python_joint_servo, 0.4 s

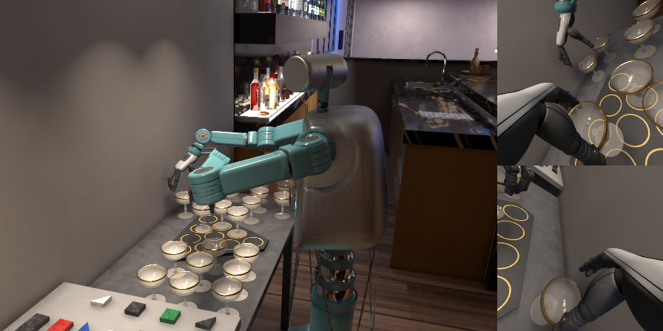R joints 72 22 -50 52 74 -64 -37, 665 -168 143, 0 0 -100, 61 79 0, 96, tips 15 -9 124, 21 102 125, 4 103 125. L joints 84 32 -91 112 45 -65 58, 493 43 159, 0 1 -100, -86 50 1, 82, tips 15 3 125, 21 -94 126, 4 -94 125. Torso joints 268. Base. Camera -66 1378 783, 26 -91 -31, -96 -28 1
right.servo_j([1.260, 0.380, -0.879, 0.899, 1.300, -1.117, -0.650])
right.gripper.move(0.096)
right.move_thumb(0.015, -0.009, 0.124)
right.move_index(0.021, 0.102, 0.125)
right.move_middle(0.004, 0.103, 0.125)
left.servo_j([1.474, 0.561, -1.585, 1.962, 0.777, -1.137, 1.015])
left.gripper.move(0.082)
left.move_thumb(0.015, 0.003, 0.125)
left.move_index(0.021, -0.094, 0.126)
left.move_middle(0.004, -0.094, 0.125)
torso.move(0.268)
base.move(0.000, 0.000, 0.000)

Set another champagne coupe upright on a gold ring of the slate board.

right.servo_j([1.260, 0.372, -0.879, 0.875, 1.297, -1.107, -0.668])
right.move_index(0.021, 0.102, 0.126)
left.servo_j([1.417, 0.445, -1.601, 1.951, 0.681, -1.198, 1.109])
left.gripper.move(0.067)
left.move_thumb(0.015, -0.007, 0.127)
left.move_index(0.020, -0.087, 0.127)
left.move_middle(0.004, -0.090, 0.125)
